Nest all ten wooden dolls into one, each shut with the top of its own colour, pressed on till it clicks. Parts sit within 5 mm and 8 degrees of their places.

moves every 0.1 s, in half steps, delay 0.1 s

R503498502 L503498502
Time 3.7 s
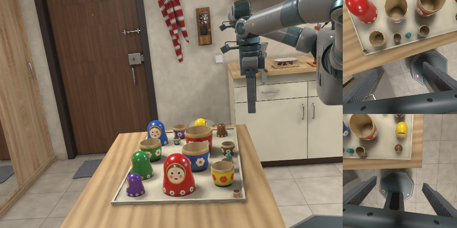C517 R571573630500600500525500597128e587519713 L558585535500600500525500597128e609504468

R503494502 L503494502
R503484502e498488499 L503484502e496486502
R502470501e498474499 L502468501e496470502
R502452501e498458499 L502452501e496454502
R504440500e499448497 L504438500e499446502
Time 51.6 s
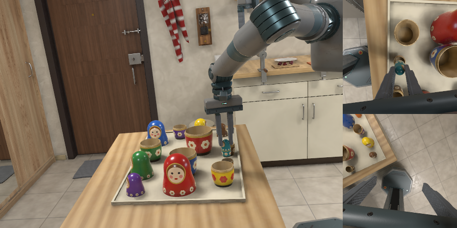C517 R587538667500600500565500576128e638484734 L534623542500600500400500495026e561511475

L504564498
L503552499
L503534499
L504518500
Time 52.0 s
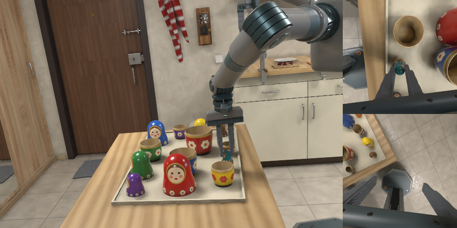C517 R587538667500600500565500576128e638484734 L534633542500600500400500494026e558514477

hold
hold
hold
hold
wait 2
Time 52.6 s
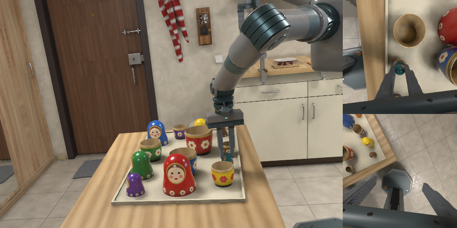C517 R587538667500600500565500576128e638484734 L534634542500600500400500495026e557515478

L502498501
hold
hold
L502498501500500500524
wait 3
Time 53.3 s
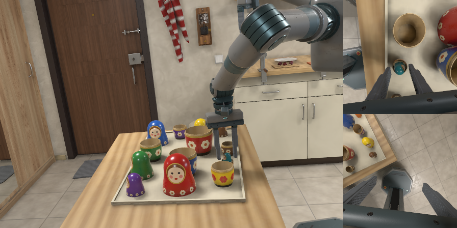C517 R587538667500600500565500576128e638484734 L534634542500600500400500495050e557515478

L502482501
L503454502
L498426511
L492406523
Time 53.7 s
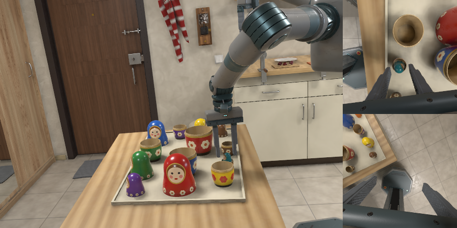C517 R587538667500600500565500576128e638484734 L533628542500600500400500494050e559513476

L477410547
L459426574
L444452597
L433472614
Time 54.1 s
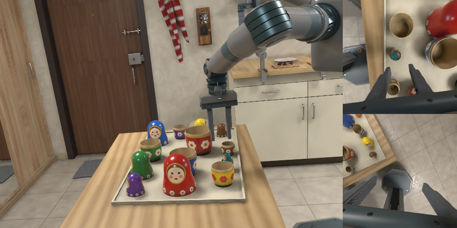C517 R587538667500600500565500576128e638484734 L528615552500600500400500495050e555516479

L429484621
L430488624
L431488622
L431490622e418574609
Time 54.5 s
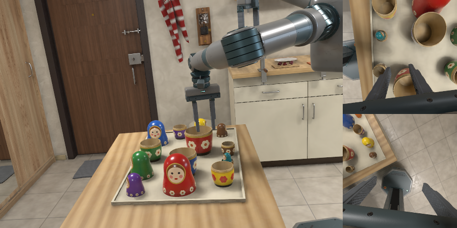C517 R587538667500600500565500576128e638484734 L515613572501600500400501494050e541530493

L431490622e422564616
L430490624e428552618
L431490622e435546622
L431490622e442542627
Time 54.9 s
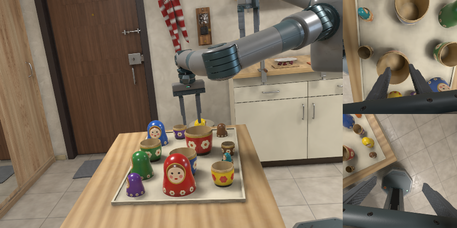C517 R587538667500600500565500576128e638484734 L503612593501600500400501494050e528540512

L431490622
L431490622
L431490622
L431490622
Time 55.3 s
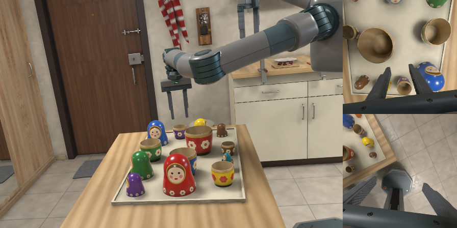C517 R587538667500600500565500576128e638484734 L491611613501600500400501495050e520545533

L428490622
L428492622
L429498621
L434512617
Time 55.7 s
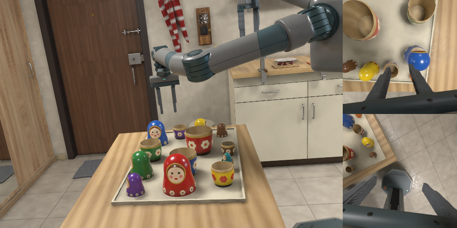C517 R587538667500600500565500576128e638484734 L479610634502600500400502494050e516546557

L439536606
L450566589
L461586563
L478592538
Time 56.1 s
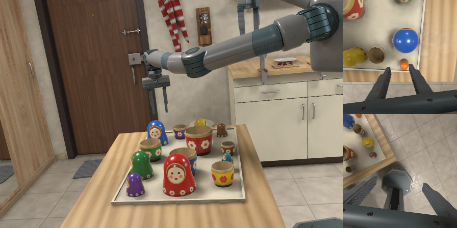C517 R587538667500600500565500576128e637484734 L469619650502600500400502495050e518548580

L489574517
L495546504
hold
hold
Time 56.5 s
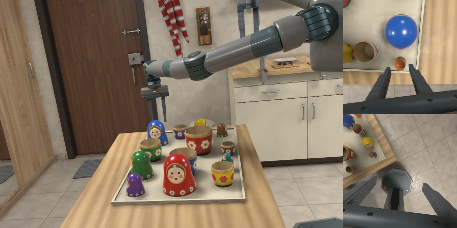C517 R587538667500600500565500576128e637484734 L467628652501600500400501495050e520552585

hold
hold
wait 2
L506496499
hold
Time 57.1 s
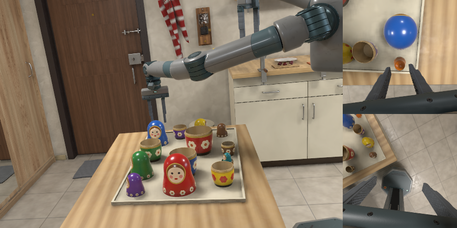C517 R587538667500600500565500576128e637484734 L467629652500600500400500495050e520552584

hold
hold
L504520500
L504542500
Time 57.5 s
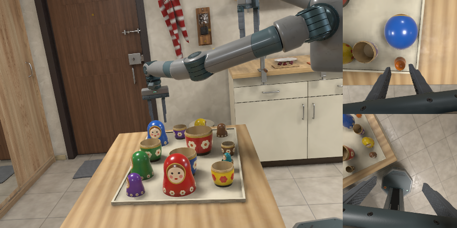C517 R587538667500600500565500576128e637484734 L468629652500600500400500494050e520552584

L504562500
L503560502
L503542502
hold
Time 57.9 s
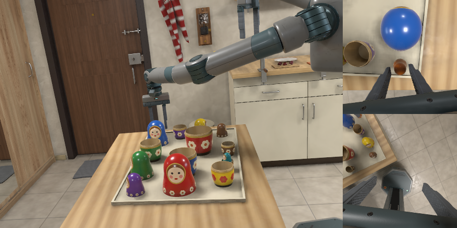C517 R587538667500600500565500576128e637484734 L468639652501600500400501495050e522557587

hold
hold
hold
L503496499499500502460
L503496499499500502460
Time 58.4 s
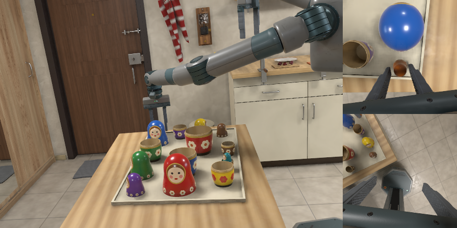C517 R587538667500600500565500576128e637484734 L468640652500600500400501495050e522557588

L504496500500500500461
hold
L505480496
L507452493
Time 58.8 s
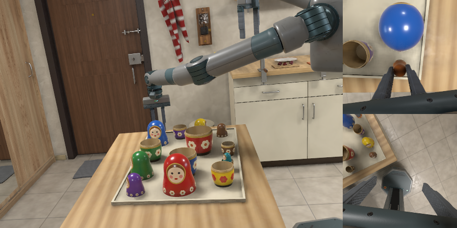C517 R587538667500600500565500576128e637484734 L468640652500600500400500494034e522557587

L511416486
L517386478
L523372468
L530366457
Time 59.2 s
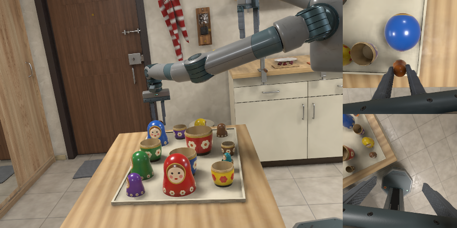C517 R587538667500600500565500576128e637484734 L469627650500600500400500494034e518551578

L541382441
L552408419
L565440399
L572468385
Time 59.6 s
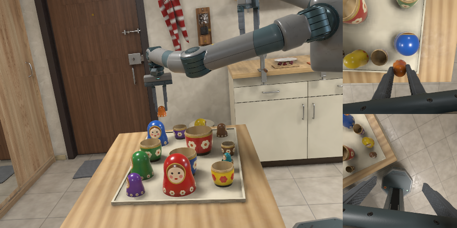C517 R587538667500600500565500576128e637484734 L475608640499600500400499494034e516545561

L577488378
L579498375
L579502375
L580502376
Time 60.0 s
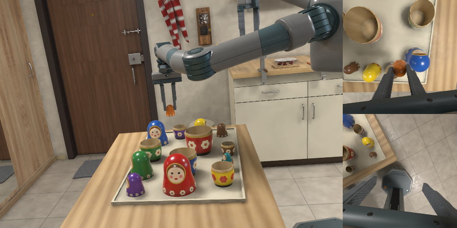C517 R587538667500600500565500576128e638484734 L487606620499600501400499494034e519544537

L580504376
L579504375
L579504375
L579504375
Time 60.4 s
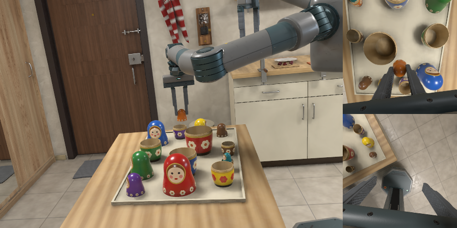C517 R587538667500600500565500576128e638484734 L499607599499600500400499495034e527540515

L579502375
L578502376
L578502376
L578502376
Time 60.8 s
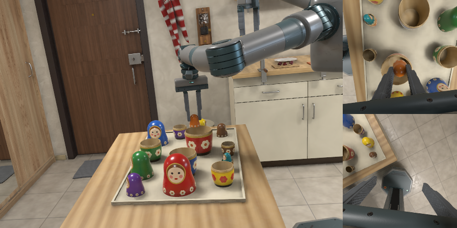C517 R587538667500600500565500576128e638484734 L512608579500600500400500495034e539531495

L578502376
L578504376
L576510383e595416423
L572520389e591428437
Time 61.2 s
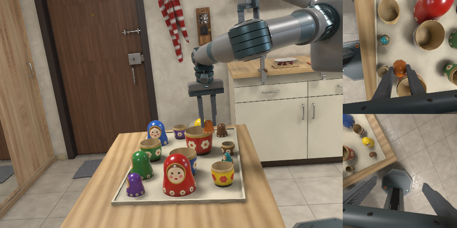C517 R587538667500600500565500576128e638484734 L524609558500600500400500494034e555516479

L559536409
L542552435
L525550461
L514534483
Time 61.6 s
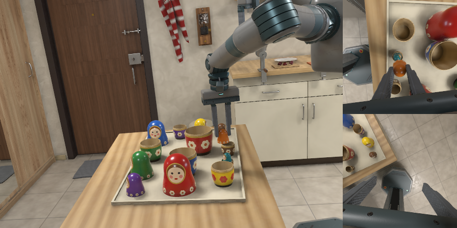C517 R587538667500600500565500576128e638484734 L533615544500600500400500494034e564509474

hold
hold
hold
hold
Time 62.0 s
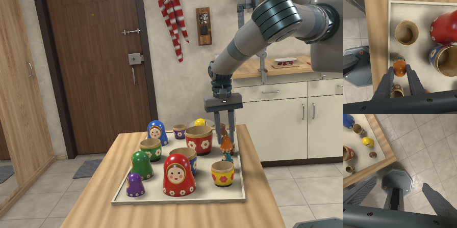C517 R587538667500600500565500576128e638484734 L534619542501600500400501495034e564509474

L503516499
L501536498
L501556498
L504560498
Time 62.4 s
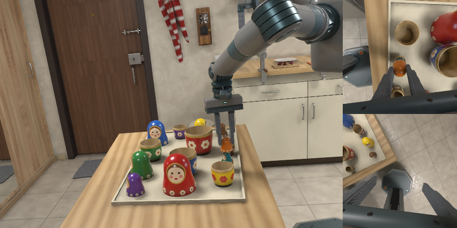C517 R587538667500600500565500576128e638484734 L534622542501600500400501495034e562511475

L503552499
L504540500
L503532499
L504526500
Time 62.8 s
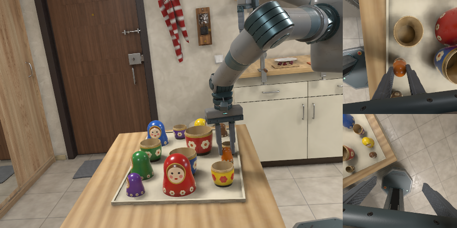C517 R587538667500600500565500576128e638484734 L534631542501600500400501494034e558514477

L504520500
L503518499500500500500
L503518499
hold
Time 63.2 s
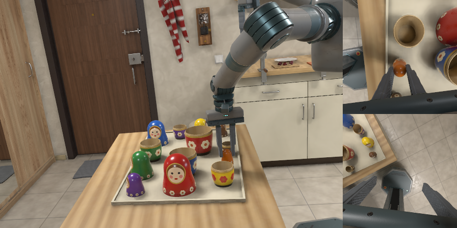C517 R588538667500600500565500576128e637484734 L534631542499600500400499494034e558515477

hold
hold
L506494506
L507470512
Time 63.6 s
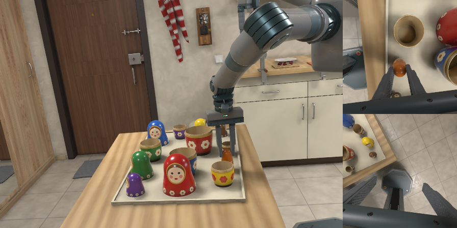C517 R587538667500600500565500576128e637485734 L534631542500600500400500494034e558515477

L507446522
L510428533
L516422556
L520422580
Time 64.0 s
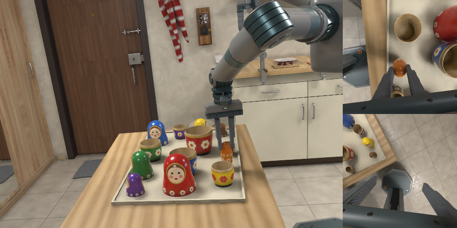C517 R587538667500600500565500576128e638484734 L535622547500600500400500494034e559513476

L520428601
L521438611
L521456611
L522474602
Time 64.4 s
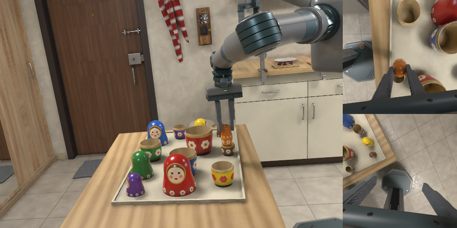C517 R587538667500600500565500576128e638484734 L538612564500600500400500494034e550522483

L520500580
L515522555
L509526530
hold
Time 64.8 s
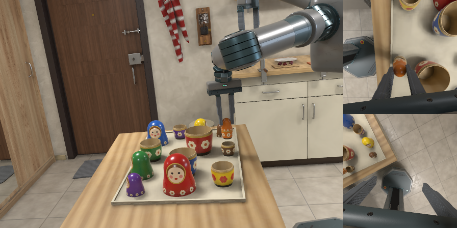C517 R587538667500600500565500576128e638484734 L540613575500600500400500494034e542531492

hold
hold
hold
hold
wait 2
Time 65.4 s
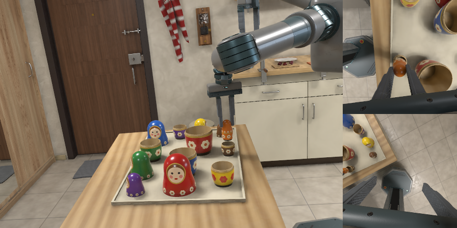C517 R587538667500600500565500576128e638484734 L540614576500600500400500494034e541531492

L502498501
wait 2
L502524504
L501550506
L502574504e488526518
L502578504e488526518
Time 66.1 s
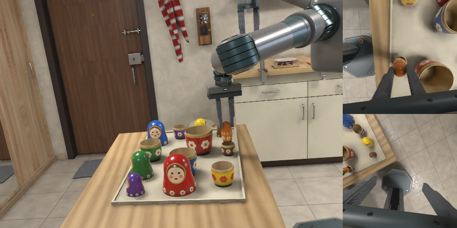C517 R587538667500600500565500576128e638484734 L540619576500600500400500494034e540534494

L502562501
L504542500
L504522500
hold
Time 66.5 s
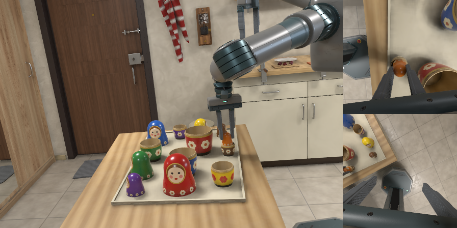C517 R587538667500600500565500576128e638484734 L540630576500600500400500494034e539537496

hold
L503498499
hold
hold
L503498499500500500525
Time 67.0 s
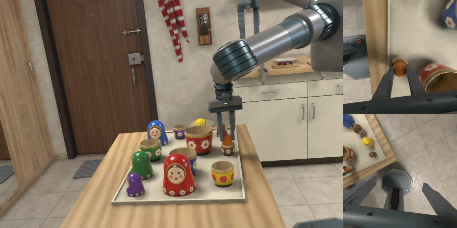C517 R587538667500600500565500576128e638484734 L540630576500600500400500494034e539537496

hold
hold
hold
L502484501
L503458502
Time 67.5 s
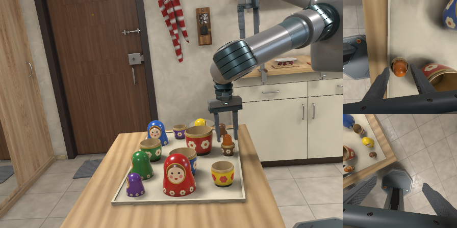C517 R587538667500600500565500576128e638484734 L540630576500600500400500494059e539537495

L502428508
L504406517
L503406535
L505422558
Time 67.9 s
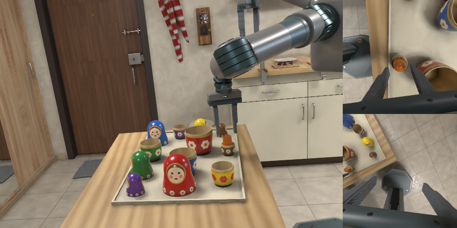C517 R587538667500600500565500576128e638484734 L540619578500600500400500494059e539534495

L505452584
L506480609
L506502623e432564630
L506514630
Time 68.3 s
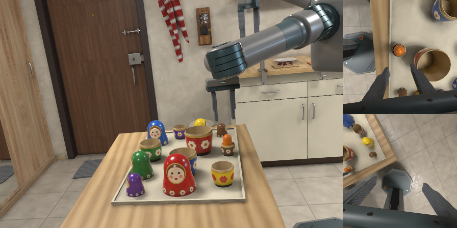C517 R587538667500600500565500576128e638484734 L540612592501600500400501494059e529542511

L507520629
L510522628
L509526625
L508534620
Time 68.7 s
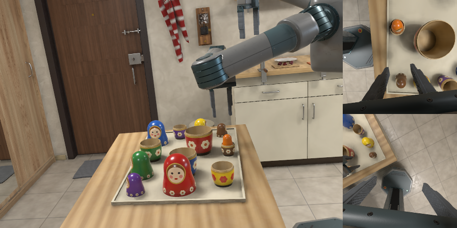C517 R587538667500600500565500576128e637484734 L541615613501600500400501494059e522551534

L506544601
L505554573
L505548544
L504530519
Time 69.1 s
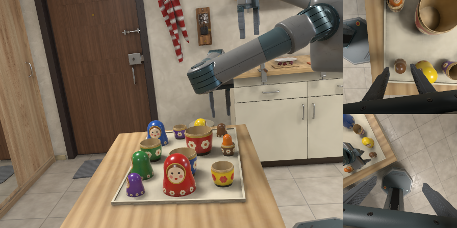C517 R587538667500600500565500576128e637484734 L541623629501600499400501494059e521559548

hold
L502502501
hold
hold
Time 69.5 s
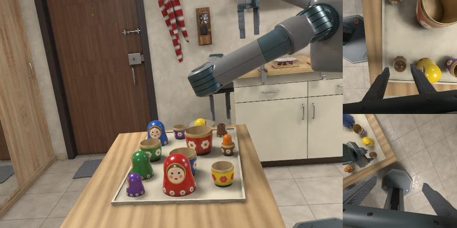C517 R587538667500600500565500576128e637484734 L541626631500600500400500494059e521560549

L504524505
L505550508
L505570508
L504568505
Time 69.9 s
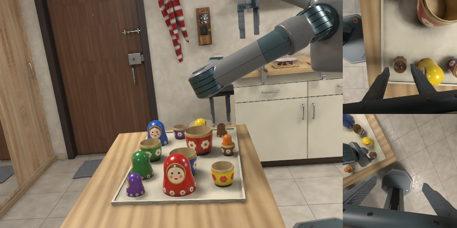C517 R587538667500600500565500576128e637484734 L542632632501600500400501494059e522563549

L502548501
L503524499
hold
hold
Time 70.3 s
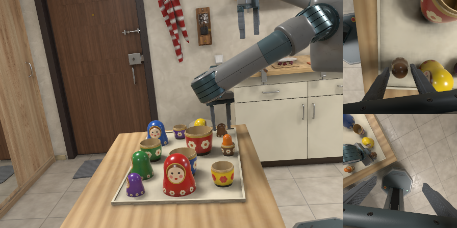C517 R587538667500600500565500576128e637484734 L542639632501600500400500494059e523566549

hold
L502498501500500500460
L502498501500500500460
L502498501500500500460
L503498499499500502490
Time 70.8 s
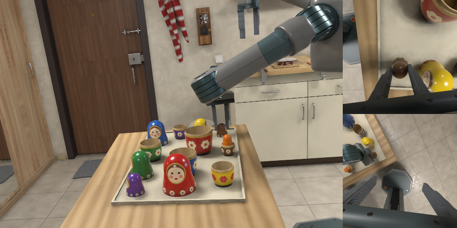C517 R587538667500600500565500576128e637484734 L542639632501600500400501494042e523566549

L503484492499500502490e495486497
L501456479500500500490
L500424460
L501400439
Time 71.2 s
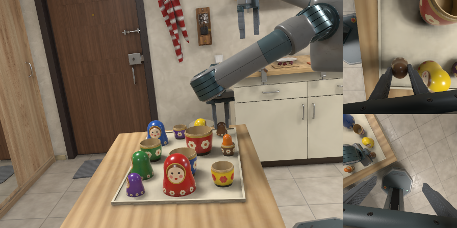C517 R587538667500600500565500576128e637484734 L541633630500600500400500494042e522562547

L502388423
L503386411
L500396400
L499410387
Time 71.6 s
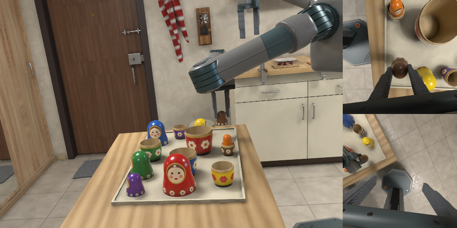C517 R587538667500600500565500576128e637484734 L541615616500600501400500494042e522551533

L499432376
L500452364
L501474362
L502494365
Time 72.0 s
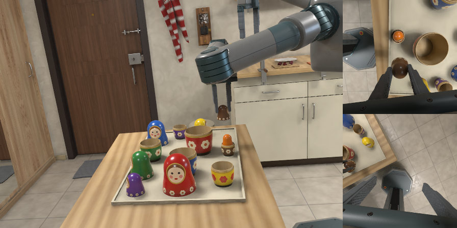C517 R587538667500600500565500576128e637484734 L540606594500600500400500494042e529539510

L502514387
L502536416
L502540449
L501530477499500502500
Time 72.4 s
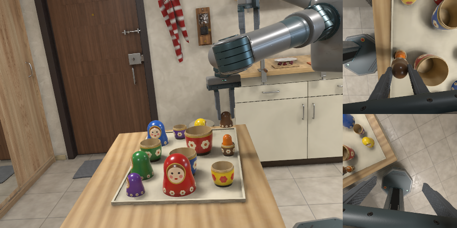C517 R587538667500600500565500576128e638484734 L540610578501600500400501494042e539531494

hold
L501502498
hold
hold
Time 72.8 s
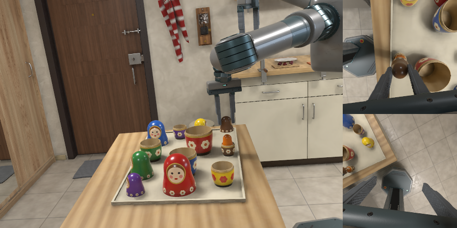C517 R587538667500600500565500576128e638484734 L540612577500600500400500494042e540531493

hold
L504520498
L502544497
L502566497
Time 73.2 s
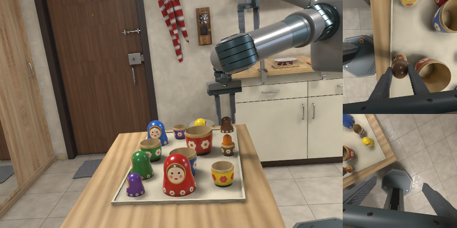C517 R587538667500600500565500576128e638484734 L540615577500600500400500494042e540532493

L504572498
L503562499
L503550499
L504538500
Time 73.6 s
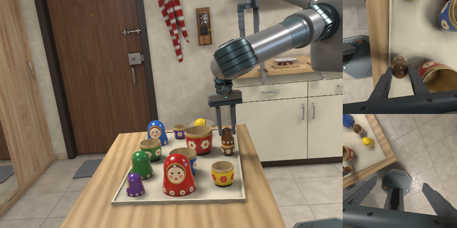C517 R587538667500600500565500576128e638484734 L540626576500600500400500494042e539536495

L504532500
L506522499
hold
hold
